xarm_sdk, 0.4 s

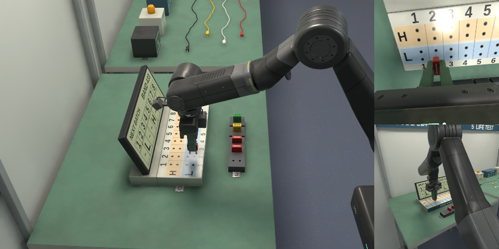R 625 -194 84, -1 0 -100, -6 -100 0, 11. Base. Camera 544 747 947, 7 -77 -64, -100 -4 -7
arm.set_servo_cartesian([625.3, -194.0, 84.1, 179.8, 0.7, -3.3])
arm.set_gripper_position(83)
base.move(0.0, 0.0, 0.0)

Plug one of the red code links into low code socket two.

arm.set_servo_cartesian([632.0, -194.7, 78.7, 179.8, 0.3, -3.2])
arm.set_gripper_position(0)
